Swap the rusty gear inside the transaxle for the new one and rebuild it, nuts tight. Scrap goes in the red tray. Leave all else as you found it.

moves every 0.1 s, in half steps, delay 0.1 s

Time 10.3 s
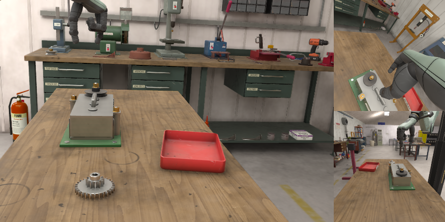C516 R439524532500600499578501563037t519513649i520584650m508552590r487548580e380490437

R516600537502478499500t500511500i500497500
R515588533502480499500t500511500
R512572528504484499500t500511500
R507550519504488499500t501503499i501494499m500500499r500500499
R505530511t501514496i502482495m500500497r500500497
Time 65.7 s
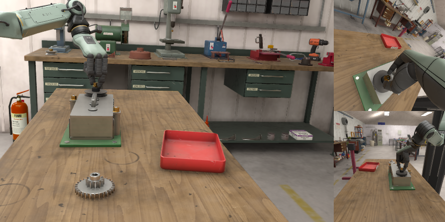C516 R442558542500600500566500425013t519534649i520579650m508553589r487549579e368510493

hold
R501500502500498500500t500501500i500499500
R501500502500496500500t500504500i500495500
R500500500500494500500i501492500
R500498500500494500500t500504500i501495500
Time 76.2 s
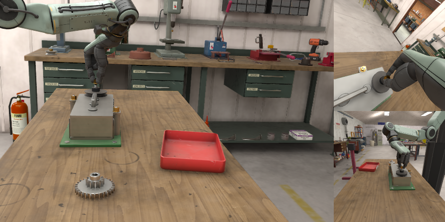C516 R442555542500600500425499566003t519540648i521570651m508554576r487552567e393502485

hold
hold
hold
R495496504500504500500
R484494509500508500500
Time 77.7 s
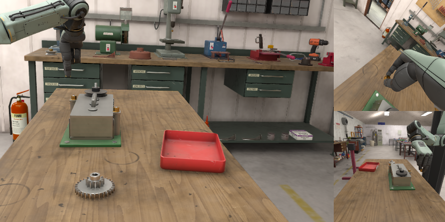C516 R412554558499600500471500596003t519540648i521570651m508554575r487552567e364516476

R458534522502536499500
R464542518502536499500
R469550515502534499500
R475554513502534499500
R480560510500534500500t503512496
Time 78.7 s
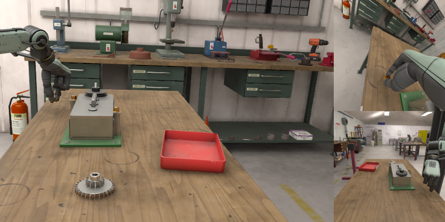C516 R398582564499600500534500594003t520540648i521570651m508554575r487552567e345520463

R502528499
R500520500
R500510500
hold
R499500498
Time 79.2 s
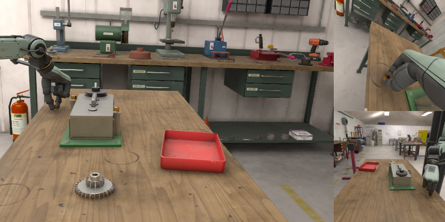C516 R398588565500600500538500593003t520540648i521570651m508554575r487552567e345520463

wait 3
Rt501506499i501493498
Rt501500500i500499500
Rt500499500i500501500
hold
Rt500500499i500501500
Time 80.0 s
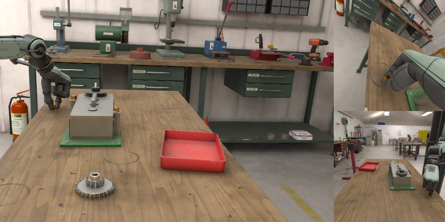C516 R398588564500600500538500593005t520539649i521571651m508554576r487552567e345520463

Rt500499500i500501500
Rt500495500i499505500m500500501r500500501
Rt500491500i499510499m500500502r500498506
Ri499508499m500499509r500497508
Rt499496500m500499506r500497508
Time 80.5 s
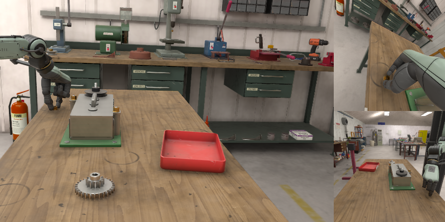C516 R398588564500600500538500593012t520534648i521577651m508554576r487551569e345520463

Rt499500500m500497506r500499506
Rm500498505r500500504
R500498500
hold
R500492500m499501502r500500501
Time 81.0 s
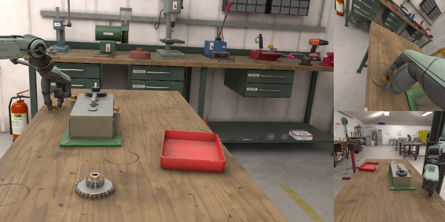C516 R398587564500600500538500593016t519531648i520582650m508550587r487548579e345520463

R500484500
R500472500500506500500
R500458500500516500500m500501501
R501450498500524500500m500501501
R505450495500530500500
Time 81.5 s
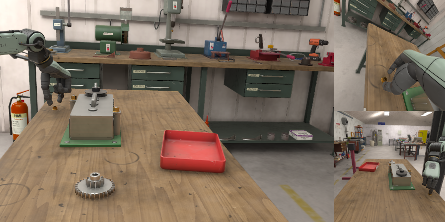C516 R398581564500600500543500590017t519531648i520582650m508551588r487548580e344520462

R506452492500534500500m500501501
R508456492500536500500
R509460489498536501500
R512464484498534501500
R514468482498534501500
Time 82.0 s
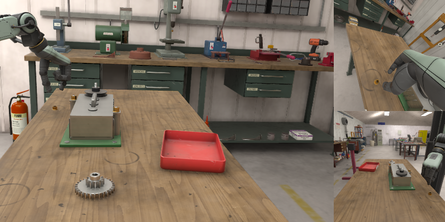C516 R400569562499600501569500572017t519531648i520582650m508552589r487548580e343520461

R515472477498534501500
R518474476500534500500
R522478473499534498500
R523482469498534499500
R524484467498534501500
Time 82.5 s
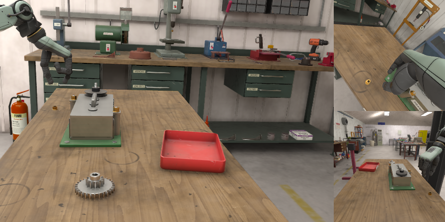C516 R405561556500600501589500546017t519531648i520582650m508552589r487548580e343520461

R527490464498534501500
R531494461498534501500
R532496458498536501500
R532498456499536498500
R532500456499534498500
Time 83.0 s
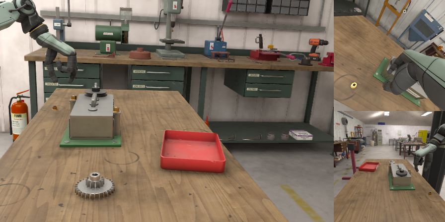C516 R412558545499600501599501514017t519531648i520582650m508552589r487548580e344520462

R531502454498534501500
R534502456498534501500
R534504456498534501500
R530506459498534501500
R527506462498534499500
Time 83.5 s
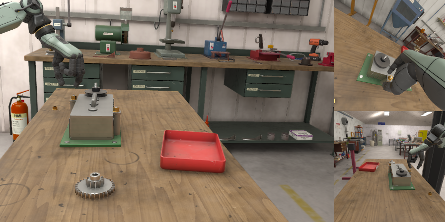C516 R422559533499600501598501481017t519531648i520582650m508552589r487548580e346520464

R523506471498528499500
R514508482500518500500
R508506490500510500500
hold
hold
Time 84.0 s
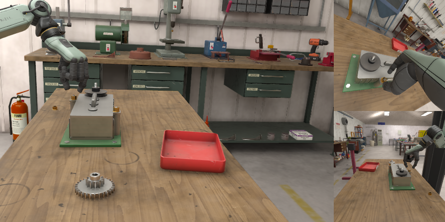C516 R427561526499600501592501460017t519531648i520582650m508552589r487548580e348520466

hold
R499506502
R499514502
R500520500
R500524500
R500522500
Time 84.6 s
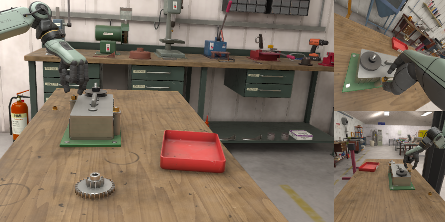C516 R427563526499600500592501460017t519531648i520582650m508552589r487548580e348520466

R500516500
R500508500
hold
hold
Rt500502500i500497500
R499500498499498498500t500504500i500496500
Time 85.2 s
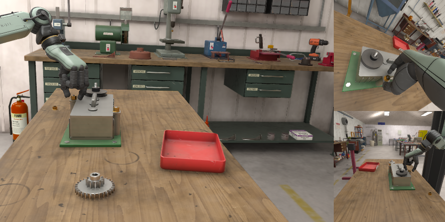C516 R427567526499600500592501460017t519531648i520582650m508552589r487548580e347520465

R499500498499496498500i500496500
R500500500500494500500t500503500i500496500
R500500500500494500500t500503500i500496500
R500500500500492500500i500496500
R500500500500490500500t500503500i501495500
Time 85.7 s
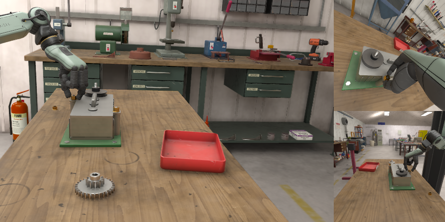C516 R427567526500600500594500465009t519536648i521576650m508552590r487548580e346520464

R500498500500486500500t500503500i501495500
R500498500500480500500i501495500
R500500500500474500500t500503501i499500500
R498500501500470500500t500503501i500501500
R498500501500470500500t500502499i501494498
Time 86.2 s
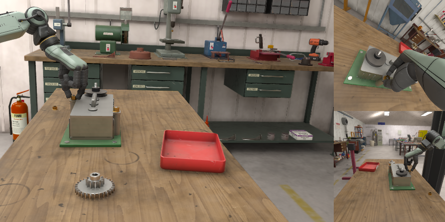C516 R427567526500600500598500483005t520539649i521573651m508552590r487548580e344520461

R500502500502470499500t501510496i503484495m500500497r500500497
R500500500502472499500t502518493i504476491m500499496r500500496
R498500501500484500500t502520493i504476491
Rm500500496r500500497
Rm500500496r500500497
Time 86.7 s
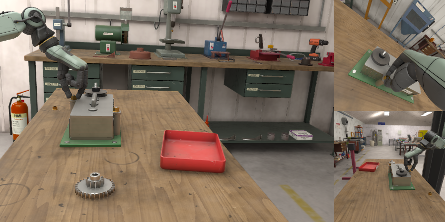C516 R427567526500600500600500504001t519541648i522570650m508552586r487548576e341520456

Rm500500496r500500497
R498498499500498500500t504518494i503479492m500500496r500501497
R498498499500484500500t504516495i502481493m500500496r500501497
R498498499500470500500t504515495i502482493m500500496r500501497
R498498499502458501500t504514495i503484494r500501497
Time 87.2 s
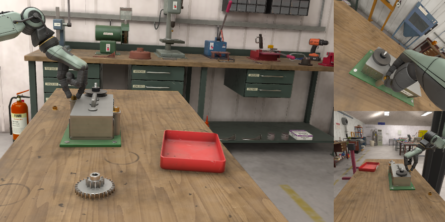C516 R427567526500600499599500513001t519541648i521570650m508552579r487549571e340520456

R498498499502450501500t504513496i503484495m500501498
R498498499500450500500t503512496i502485495m500501498r500501498
R498498501500450500500m500502498r500502498
R498498501500450500500
R498498499500452500500
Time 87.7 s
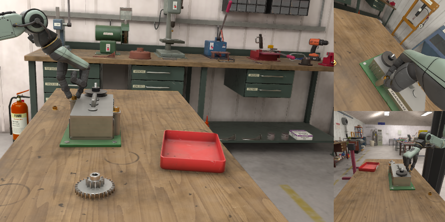C516 R427567526500600500583500556003t520541648i521571650m508554576r487552567e337520453

R499498498502450499500t502511497
R499500498501448502500
R498500499501446502500
R498500499501442502500i502485495
R499498498501438502500
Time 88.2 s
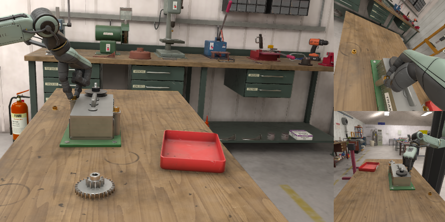C516 R427567526500600500542500591003t519541648i521571650m508554575r487552567e343520458

R499500498501434502500
R499500498498428501500
R499500498498422501500
R499500498499416502500
R499500498499414502500
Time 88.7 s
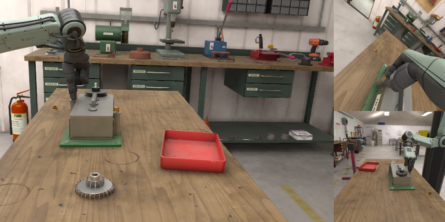C516 R427567526501600500481500598003t519540648i521570650m508554575r487552567e356519463

R499500498499414502500
R499498498499418502500
R499498498499448502500
hold
R499498498498498501500
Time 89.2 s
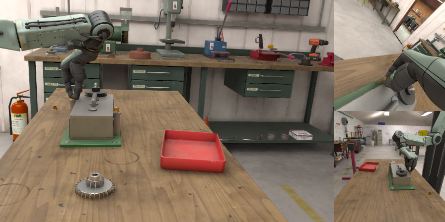C516 R427567526500600501426499568003t520540648i521570650m508554575r487552567e375513472

hold
Rt502509498i502489497
R502500499498504501500t501503499i501496499
R500500500500508500500t501500500i500501500
R499500498500514500500t500499500
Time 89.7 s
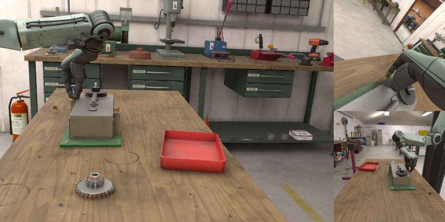C516 R427567526500600500427500569004t519540648i522571651m508554575r487552567e375513473

R499500498500526500500t500499500
R500500500500552500500i500501500
R500500500500578500500t500497500i499503500
R499500498500588500500t501494500i499507499m500498503r500498504
R498500499499588498500i499507499m500499505r500498506
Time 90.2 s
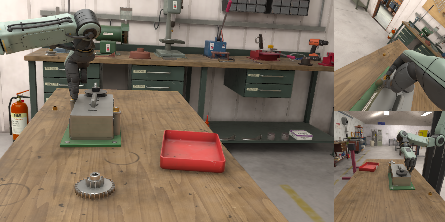C516 R427567526499600500467500594008t519537648i521575651m508554576r487552567e366517467

R498500501499582498500t500497500i499504499m500499509r500499506
R501500502501578498500t500500501i500501500m500501506r500499507
R501500502501572498500i500499500m500500503r500499506
R498500501499568498500t500501500m500500503r500498505
R498500501499562498500m500500503
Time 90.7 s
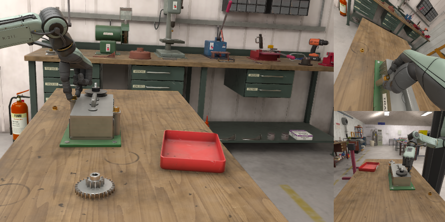C516 R427567526499600500539501592014t520534649i520580650m508553584r487549578e345520459

R500500500501556498500i500499500
R500500500501554498500m500500503r500500501
R500500500500552500500
R498500501500550500500
R501500502499550498500m500500501
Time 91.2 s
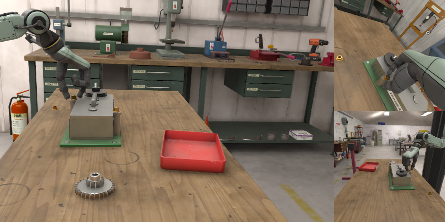C516 R427566526499600500580500560013t520534648i520579650m508553588r487548580e337520454

R500500500500552500500
R498500501500552500500
R499502502498554501500
R501500502498558501500
R502498501500564500500
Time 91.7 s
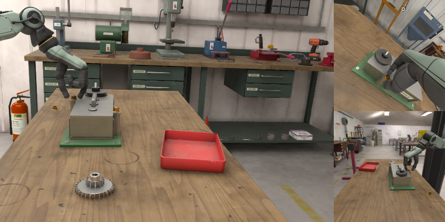C516 R427567526500600500599500513013t520534648i521579650m508552589r487548580e339520454

R500500500500568500500
R500502500498574501500
R501500502499578502500
R501500502499582502500
R500500500499580502500
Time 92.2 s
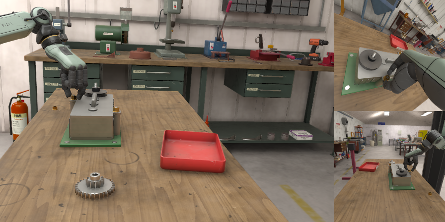C516 R427567526500600501580500441013t520534648i521579650m508552589r487548580e351519470

R500500500499550502500
R498500501499518502500
R498500499
hold
R501500502500498500500t500501500
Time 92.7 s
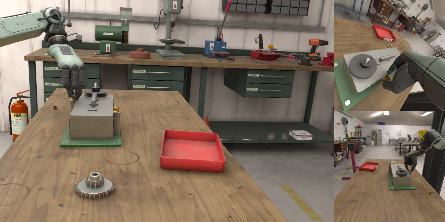C516 R427566526500600500565500424013t520534648i521579650m508552589r487548580e355517476

Rt500504500i500496500
R500500500500496500500i501492500
R500500500500494500500t500504500i501494500
R500500500500492500500t500504500i501496500
R499500498500488500500i500501500
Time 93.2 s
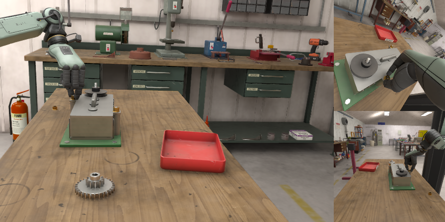C516 R427566526500600500567500426005t520539648i521573650m508553589r487548580e354518476

R499500498500480500500t500504500
R500500500500456500500t500503499i500496499r500500499
R500500500500430500500t500507498i501491498m500500497r500500497
R499500498502420499500t501511496i502487496m500500496r500500496
R499500498502422499500
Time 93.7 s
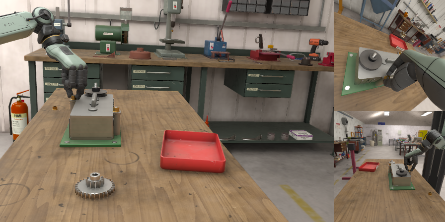C516 R427567526499600499591500460003t520541648i521572650m508553587r487548578e349519468

R499500498502428499500t501512496i502488496m500500496r500500497
R499500498502432499500m500500496r500500497
R499500498502436499500m500500496r500500497
R499500498502442499500m500500496r500501497
R499500498501446498500m500500496r500501497
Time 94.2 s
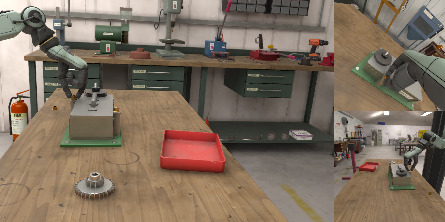C516 R427567526499600500597501523002t520541648i522571650m508553581r487548573e339520455

R500500500501446498500
R500500500500448500500m500500497r500501497
R499500498501450502500
R499500498502450501500t501511497m500501498r500501498
R499500498502448499500
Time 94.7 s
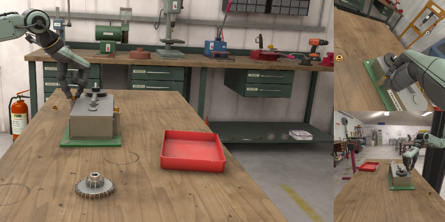C516 R427567526500600500574500567002t520541648i522571650m508553577r487550569e337520454

R500500500500444500500r500502499
R500500500500442500500
R502500499501438502500
R501500498499432502500
R500500500498426501500
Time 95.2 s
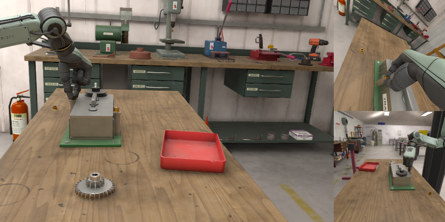C516 R427567526500600500528500596003t520541648i522571650m508554576r487552567e345520459

R500500500500420500500
R501500498501416502500
R502500499499412502500
R502500499499410502500
R500500500499414502500
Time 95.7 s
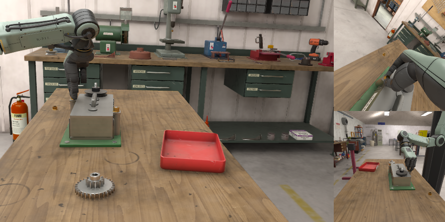C516 R427567526500600500452500588003t520541648i522571650m508554576r487552567e365517467

R500500500498446501500
hold
R500500500498498501500
hold
Rt501509498i501491498
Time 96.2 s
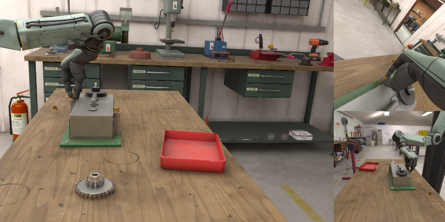C516 R427566526500600500426500567003t520541648i522571650m508554576r487552567e375513473

R500500500500504500500t500503499i500497499
R500500500500508500500t500499500i500500499
R500502500500514500500i500501500
R500502500500526500500t500499500
R500500500500552500500i500501500
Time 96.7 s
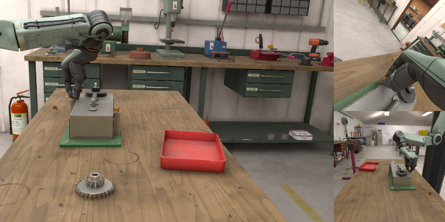C516 R427567526500600500432500574005t519539648i521573650m508554576r487552567e374514472

R500500500500578500500t501497500i500503500
R498500499500588500500t501495500i500504500
R498500499499588498500i500504500
R500500500499582498500t500498500m500499503r500498503
R501500502501578498500i499501500m500499507r500497507
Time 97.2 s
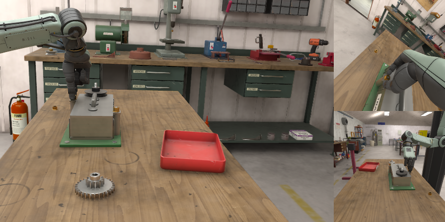C516 R427567526499600499506501600012t520535648i521578650m508554576r487552568e353519462

R500500500501572498500m500500507r500497508
R498500499499566498500t499499500m500500504r500498507
R498500501499562498500m499500503r500499505
R500500500499558498500
R500500500499554498500m500500503r500500502
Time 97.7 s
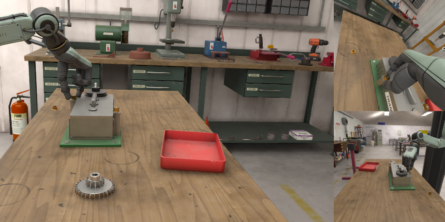C516 R427567526499600500559501581013t519534648i520578650m508553584r487548578e341520457

R501500502499552498500m500500503
R499500502500550500500
R500500500502550499500m500500503
R500500500499552498500
R498500501500552500500m500500502
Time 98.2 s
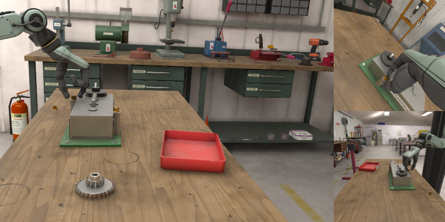C516 R427567526500600500590500543013t519534648i520578650m508552588r487548579e337520453

R501500502500554500500
R501500502498558501500
R501500502498564501500
R500502500500568500500
R500500500500574500500
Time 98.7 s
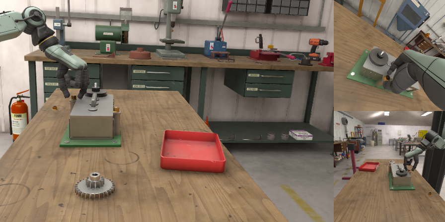C516 R427567526500600500599500488013t519534648i520578650m508552589r487548579e342520458

R500500500499578502500
R501500502499582502500
R501500502499580502500
R501500502499550502500
hold
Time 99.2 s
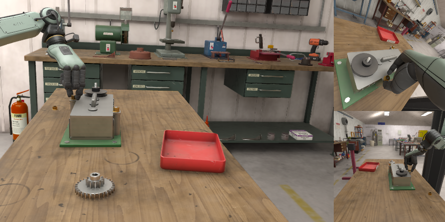C516 R427566526501600501567500426013t519534648i520578650m508552589r487548579e353518474

R498500499499502502500
hold
Rt500501500i500499500
R500500500500498500500t500505500i500495500
R500500500500496500500t500508500
